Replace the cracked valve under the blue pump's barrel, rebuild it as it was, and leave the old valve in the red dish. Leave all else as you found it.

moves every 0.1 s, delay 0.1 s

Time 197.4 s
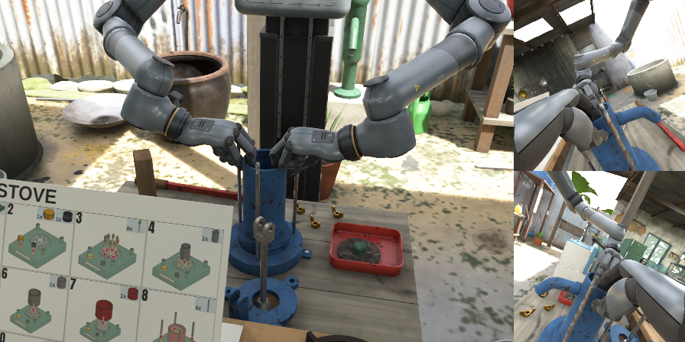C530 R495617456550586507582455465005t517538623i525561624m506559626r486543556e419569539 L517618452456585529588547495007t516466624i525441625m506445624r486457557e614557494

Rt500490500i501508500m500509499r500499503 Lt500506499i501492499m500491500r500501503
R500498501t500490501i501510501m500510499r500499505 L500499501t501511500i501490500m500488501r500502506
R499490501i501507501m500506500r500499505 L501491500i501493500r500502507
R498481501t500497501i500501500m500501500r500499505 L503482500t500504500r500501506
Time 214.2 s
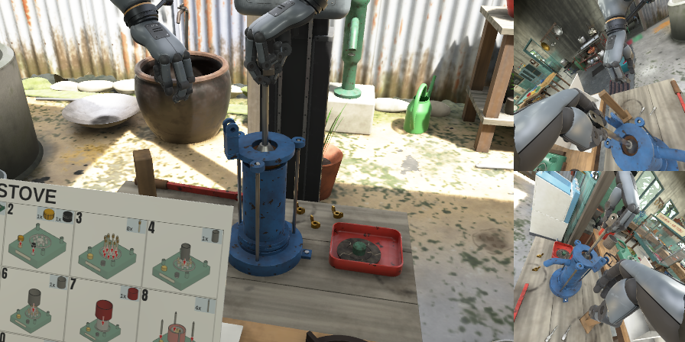C530 R461585471501600500569500428023t517527624i525567625m506567624r487541566e397523563 L506571451496600498594504535001t517463623i524443625m506448623r486457556e615506487

hold
L500500501
L500507501
L500511501e498504498
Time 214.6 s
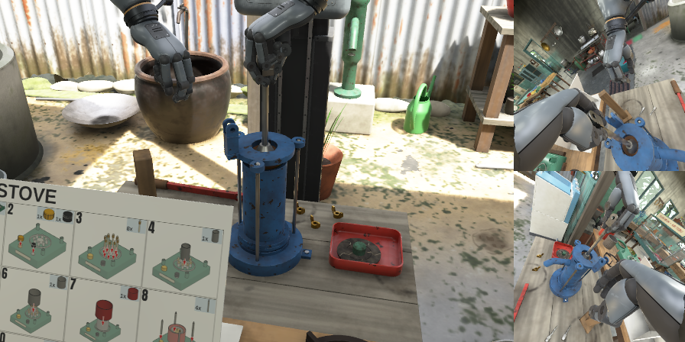C530 R461585471501600500569500428023t517527624i525567625m506567624r487541566e397523563 L506572451496600498594504535001t517463623i524443625m506448623r486457556e615507487

L500513501e498504498
L501519502499501500500e498511497
L501527502500502500500e498516496
L500533501e495516495
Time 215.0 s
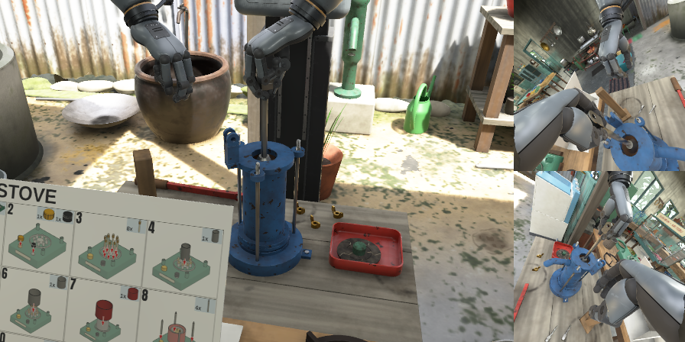C530 R461585471501600500569500428023t517527624i525567625m506567624r487541566e397523563 L506579451496600498594504534001t517463623i524443625m506448623r486457556e615510486

L500531500500502501500
L501523501
L500513501
L500506501
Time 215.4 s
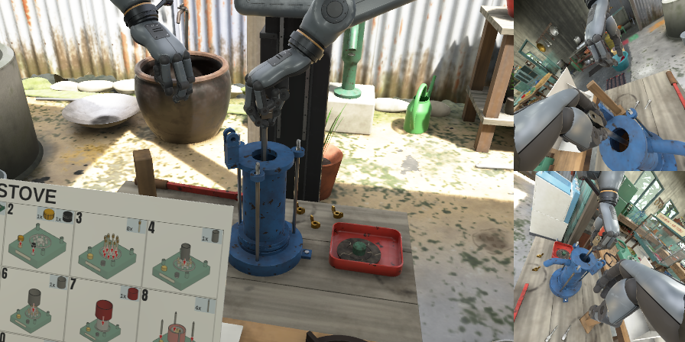C530 R461585471501600500569500428023t517527624i525567625m506567624r487541566e397523563 L506593451496600498595505532001t517463623i524443625m506448623r486457556e613517484

hold
hold
L500497501
hold
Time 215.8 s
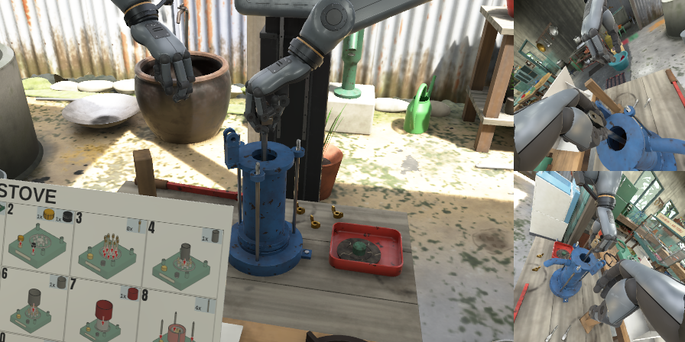C530 R461585471501600500569500428023t517527624i525567625m506567624r487541566e397523563 L506595451496600498595505532001t517463623i524443625m506448623r486457556e613518484

hold
L500508501500499500500
L500519502500497500500
L501523502500497500500
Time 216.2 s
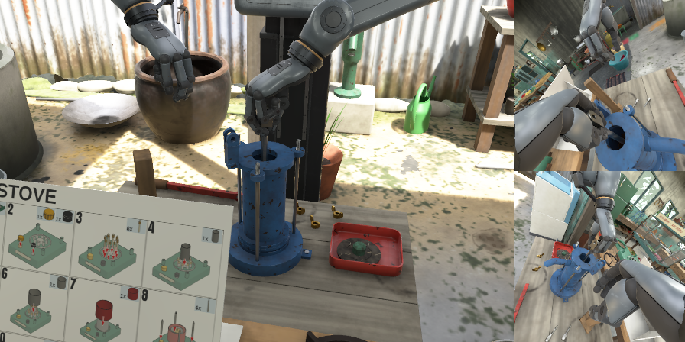C530 R461585471501600500569500428023t517527624i525567625m506567624r487541566e397523563 L506598452496600498594504533001t517463623i524443625m506448623r486457556e613519484

L501518501
L500513502500499501500
L500508502
L500503501
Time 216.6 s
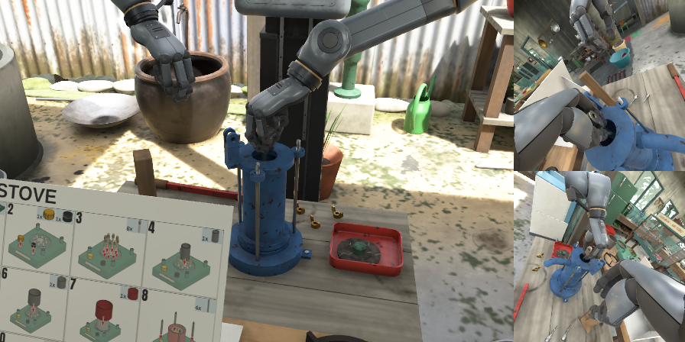C530 R461585471501600500569500428023t517527624i525567625m506567624r487541566e397523563 L507606452496600498593505535000t517463623i524443625m506449623r486457556e613527484

L500500500
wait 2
L501500500
L501501500
L500502500
Lt506466482m500512493
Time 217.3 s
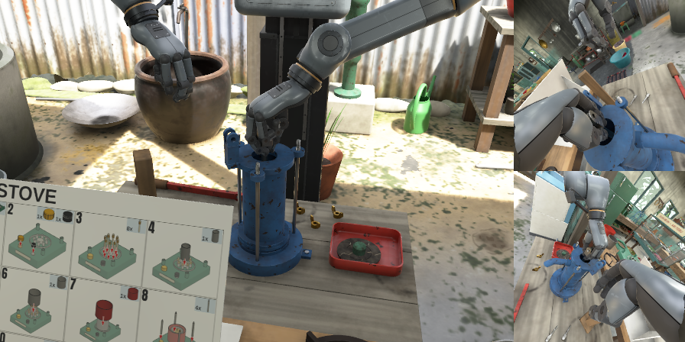C530 R461585471501600500569500428023t517527624i525567625m506567624r487541566e397523563 L507607452496600498593505535000t517463623i524443624m506449623r486457556e613528484

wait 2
L501503500500500499500t503481493i499510496m500506497
L501502500t499500500i500501500m500501500
Lt500501500i500499500m500499500
Lt500501500i500499500m500499500
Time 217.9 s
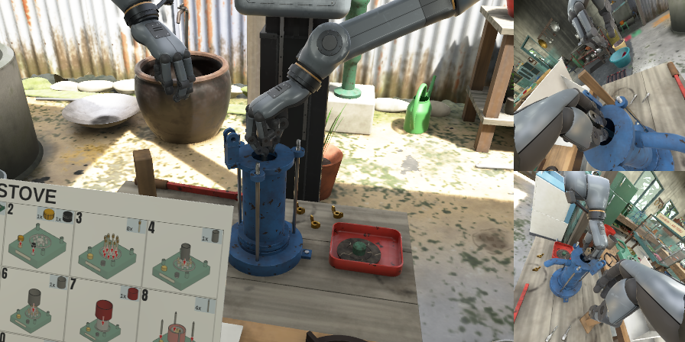C530 R461585471501600500569500428023t517527624i525567625m506567624r487541566e397523563 L507607452496600498594504535002t517464623i524442625m506448623r486457556e612528484

Lt500501500i500499500m500498500
Lt500502500i500498500m500497500
L501500501t500508500i501492500m500487501r500501504
L502499501t500513500i501485499m500481501r500501505
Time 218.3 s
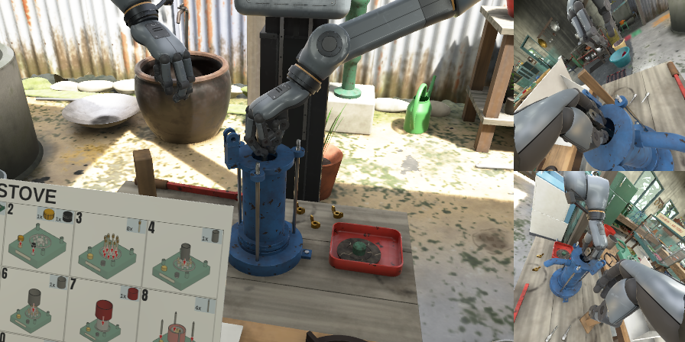C530 R461585471501600500569500428023t517527624i525567625m506567624r487541566e397523563 L507607452497600498594504535007t517466623i525440625m506446623r486457556e612528484

L502495501t500516500i502484499m500479501r500501505
L502491501t500516501i501490500m500488501r500501506
L502481501t500509500r500501505
L500472501t500502500m500498500r500501504
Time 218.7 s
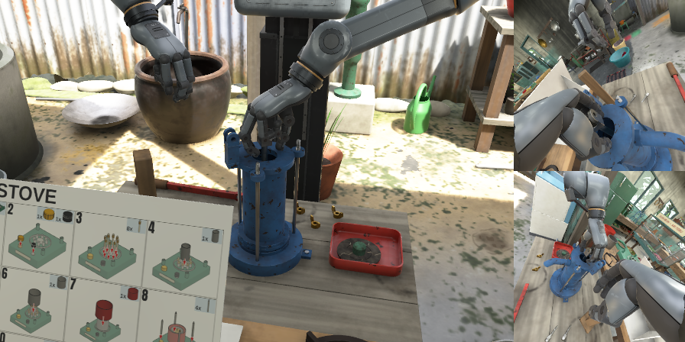C530 R461585471501600500569500428023t517527624i525567625m506567624r487541566e397523563 L508606453496600498593504535042t517482623i526423624m506424624r487459562e613527484

L500469500e503478502
L502471502r500500501e503478503
L513480511500499500500m500501500e513483510
L526491521501498499500m500501500e525489518
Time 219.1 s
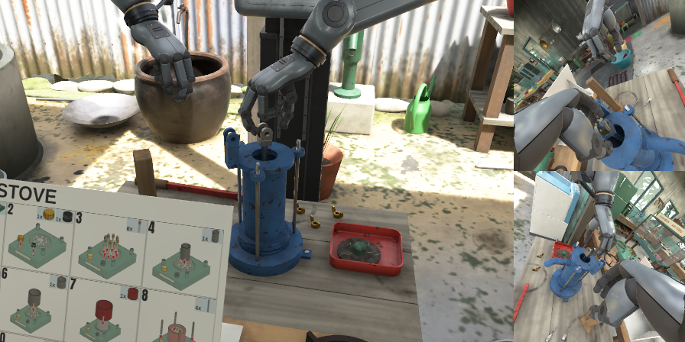C530 R461585471501600500569500428023t517527624i525567625m506567624r487541566e397523563 L508593453496600498593504535045t517484623i526423625m506422624r487460566e615518485

L534506528501494499500
L535518531501489499500
L532527532501487500500
L528533531500486500500
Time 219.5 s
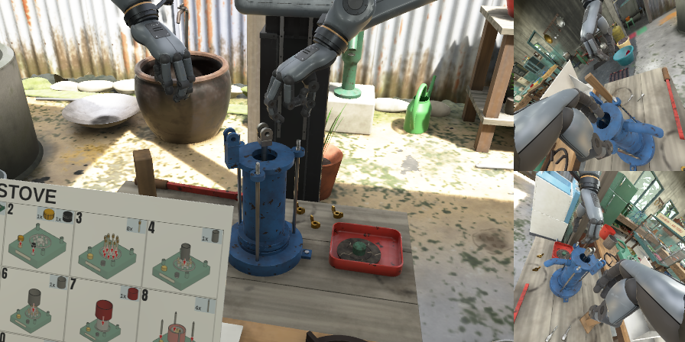C530 R461585471501600500569500428023t517527624i525567625m506567624r487541566e397523563 L521594464498600498590503544045t517484623i526423625m506423624r487460567e628519495

L522540527500487500500
L516544522501489500500
L510549518501491499500
L505552515500492499500e495539505
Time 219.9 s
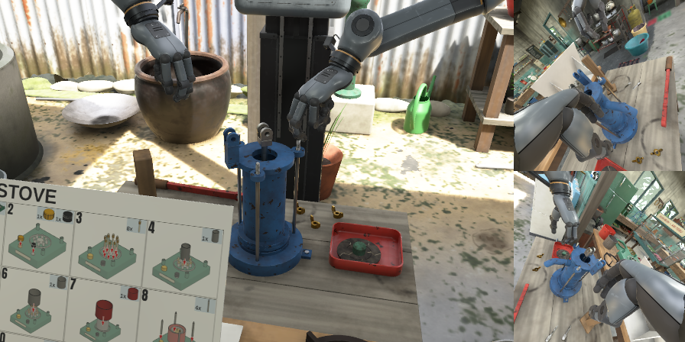C530 R461585471501600500569500428023t517527624i525567625m506567624r487541566e397523563 L531611476498600499580502560045t517484623i526423625m506423624r487460567e635532504

L501552513500493500500
L499553512500495500500
L497551511500497500500
L496548510
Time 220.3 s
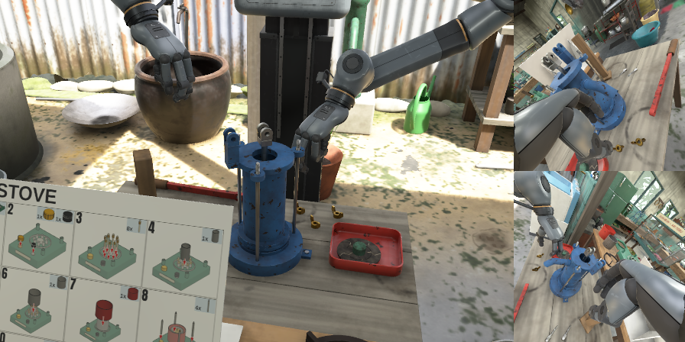C530 R461585471501600500569500428023t517527624i525567625m506567624r487541566e397523563 L533634482499600499573501568045t517484623i526423625m506423624r487460567e633549507

L496544508500500499500e487528505
L496536507
L496526505
L498518504
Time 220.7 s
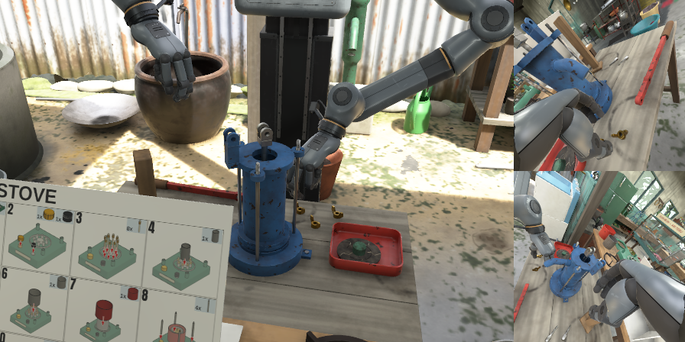C530 R461585471500600500569500428023t517527624i525567625m506567624r487541566e397523563 L531653486500600499573500569045t517484623i526423625m506423624r487460567e628562510

L499509502
hold
L500500499
hold
hold
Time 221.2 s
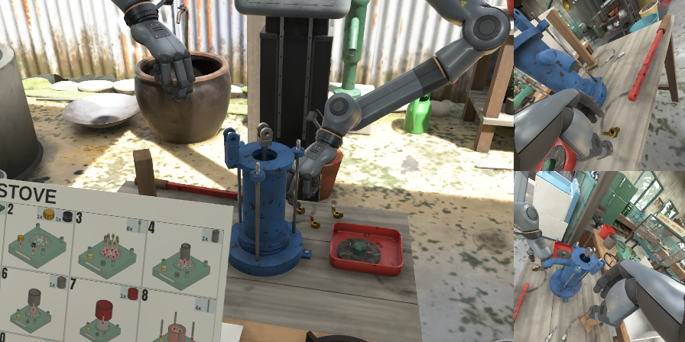C530 R461585471501600500569500428023t517527624i525567625m506567624r487541566e397523563 L530658487500600499573500569045t517484623i526423625m506423624r487460567e626566512

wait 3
L500500499
L500500498
L500500499
hold
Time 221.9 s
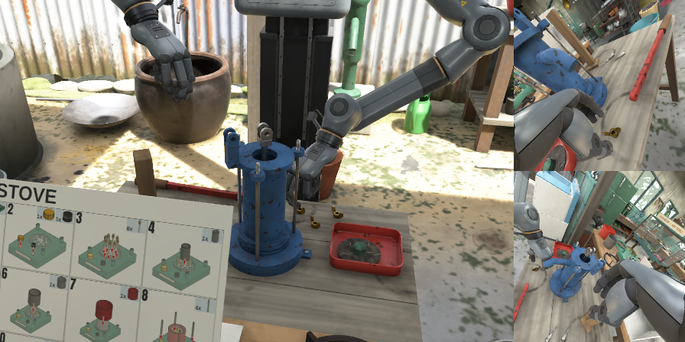C530 R461585471501600500569500428023t517527624i525567625m506567624r487541566e397523563 L530658487500600499573500569045t517484623i526423625m506423624r487460567e626566512

hold
L500503501501504500500t500495500i500505500m500505500
L499506501501509500500
L498507502500513500500t500495500i500505500m500504500
L498508503500514500500i500502500m500501500
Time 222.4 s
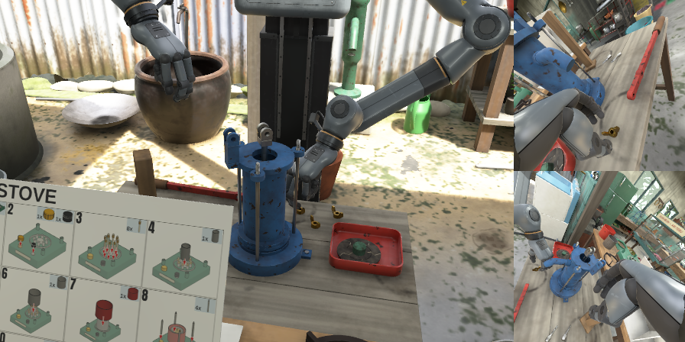C530 R461585471501600500569500428023t517527624i525567625m506567624r487541566e397523563 L530659487500600500577500564038t517481623i526426625m506427624r487460567e625565511

L498509502500513500500t501490498i500506499m500505499r500500498
L498511502500510500500t500499500i500501500m500501500r500500501
L499512500500506500500t500493499i500504499m500504499r500500499
L500513500t499504501i500498501m500498501r500500501
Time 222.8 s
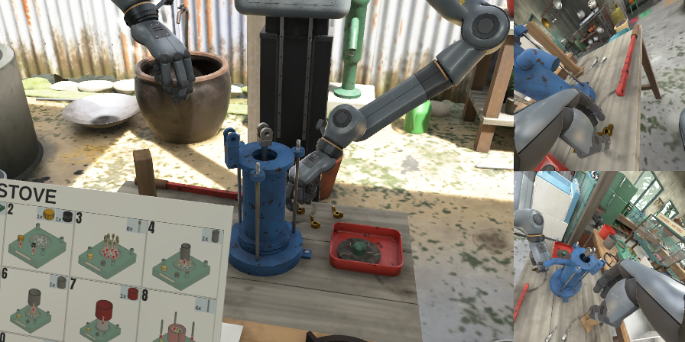C530 R461585471501600500569500428023t517527624i525567625m506567624r487541566e397523563 L529663488500600500587500549027t517474623i526431624m506431624r487460566e624565508

L500508501
L500503500
Li500499500
hold
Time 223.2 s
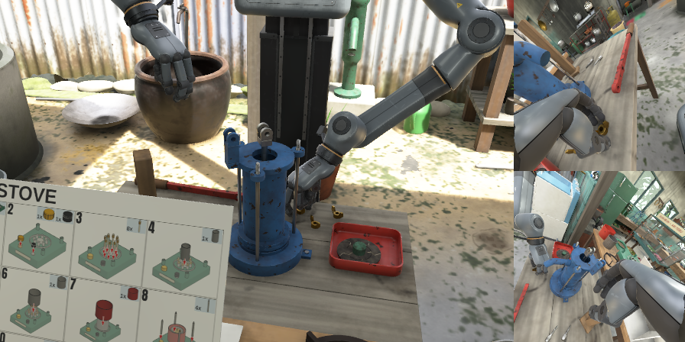C530 R461585471501600500569500428023t517527624i525567625m506567624r487541566e397523563 L529667488500600500589500547030t516476623i526430625m506429625r487460567e622567509

Lt500498500i500504500m500503500
Lt500495500i499506500m500505500
Lm500506500
L501501500t500495500i499507500m500506500
Lt500496500i499506500m500506500
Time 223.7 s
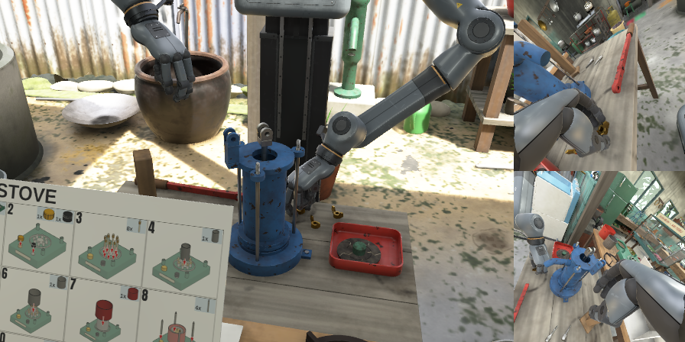C530 R461585471501600500569500428023t517527624i525567625m506567624r487541566e397523563 L529667488500600500588500547024t516474624i525434625m506433625r487460567e622567508

Lt500496500i499507500m500506500
Lt500496500i499507499m500506500
Lt500495500i499508499m500506500
Lt501500500i500503499m500506500
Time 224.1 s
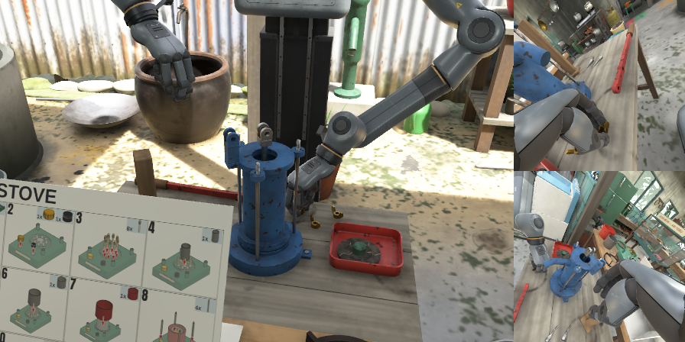C530 R461585471501600500569500428023t517527624i525567625m506567624r487541566e397523563 L529667488500600500588500547013t516470624i525441625m506441625r487460567e622567509

Lt501495499i500504499m500502499
Lt502486496i499508497m500505497r500500498
Lt502477493i499512496m500508495r500500497
L500499500t503476491i499512495m500509495r500500497
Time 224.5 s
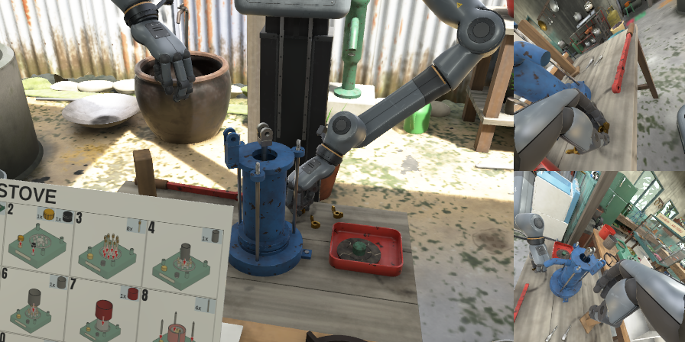C530 R461585471501600500569500428023t517527624i525567625m506567624r487541566e397523563 L529667488500600500588500547010t516470624i524443625m506444625r487460566e622567508

L500491500t503476492i499514495m500510495r500500497e502491494
L501479499m500511495r500500497
L504466497500502500500t503481493i499512495m500510495r500500497
L506457494500504500500t503484495i499510496m500508496r500500497
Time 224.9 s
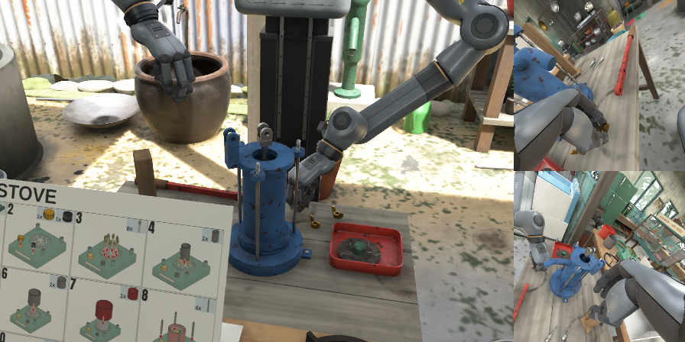C530 R461585471501600500569500428023t517527624i525567625m506567624r487541566e397523563 L530663488500600500588500547008t516468624i524443625m506443625r487460562e624563506

L509451492500506500500t503483494i499511496m500509496r500500497
L511449491501507500500t504480493
L511449490501507500500t504478492i499513495m500510495r500499498e509445488
L510449489500507499500t504477492m500511495e506442490
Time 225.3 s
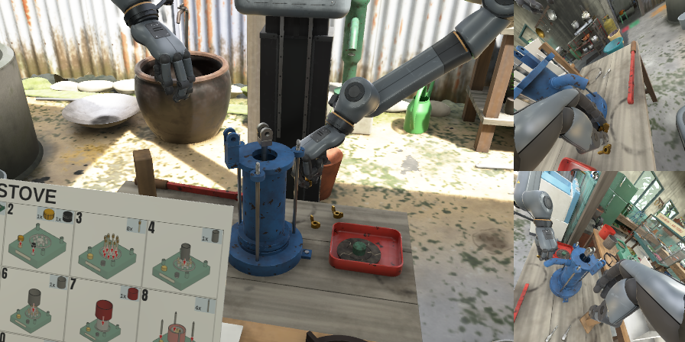C530 R461585471501600500569500428023t517527624i525567625m506567624r487541566e397523563 L533642484500600500592500540008t516468623i524443625m506443625r487460559e630545501

L507449489500507499500r500499499e502443493
L501449488501507500500r500499499e497442494
L490451486501507500500
L480456485501507499500
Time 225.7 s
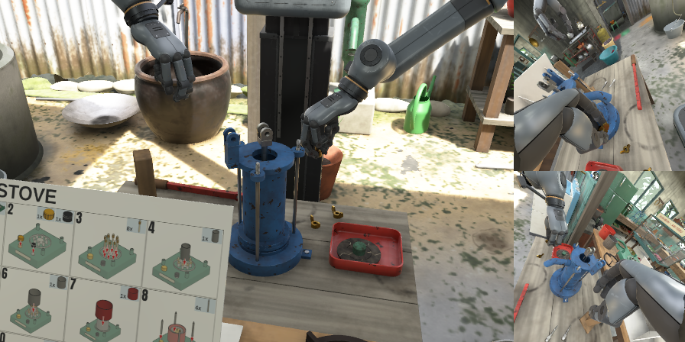C530 R461584471500600500569500428023t517527624i525567625m506567624r487541566e397523563 L536620479499600500595501530008t516468623i524443625m506444625r487458557e631520498

L468464485500506499500
L459471484500505499500t503484495i499511496m500508496r500499500
L454478485500504499500
L451484486500504500500
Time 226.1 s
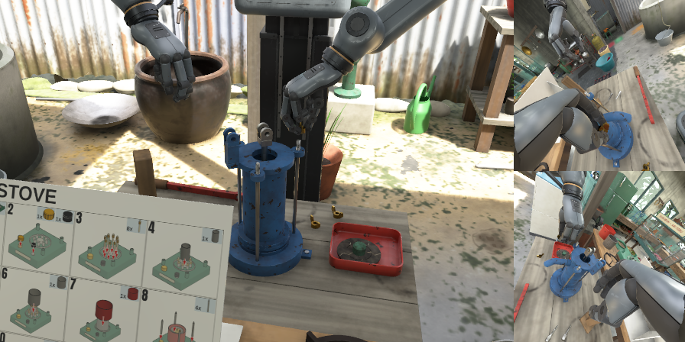C530 R461585471500600500569500428023t517527624i525567625m506567624r487541566e397523563 L523604473500600500598500522008t516468623i524443625m506444625r486458557e618503490

L451487487500503500500
L454488488500503500500t503481494m500509496
L461491490t503479493i499513495m500510495
L469495492499502501500t504477492i499514495m500511495
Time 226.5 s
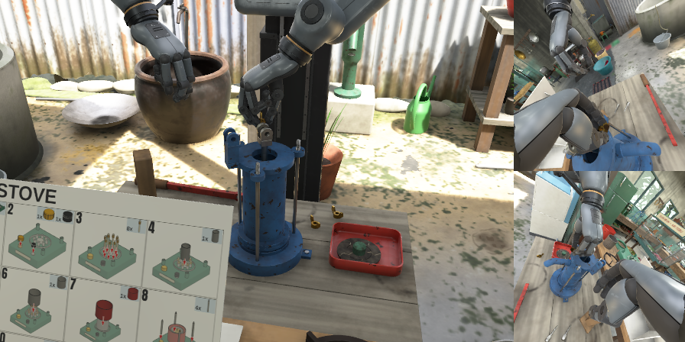C530 R461585471500600500569500428023t517527624i525567625m506567624r487541566e397523563 L502597467501600501599499516008t516468624i524443625m506444625r486457557e596495482

L483503496
L494510498t503483495i499510496m500508496
L500509499
L500503499500500500500
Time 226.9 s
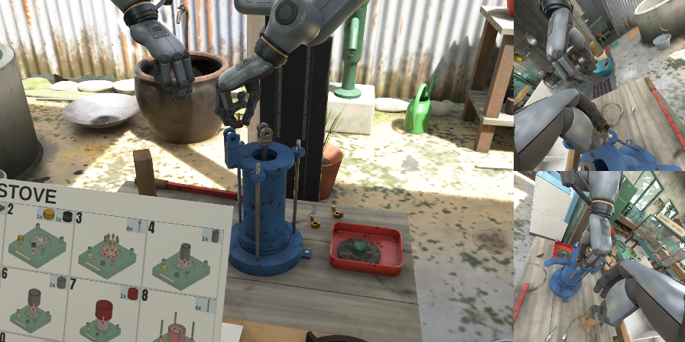C530 R461585471501600500569500428023t517527624i525567625m506567624r487541566e397523563 L493598465500600500599500515008t516468624i524443625m506444625r486457557e587496479

L500500500
hold
hold
hold
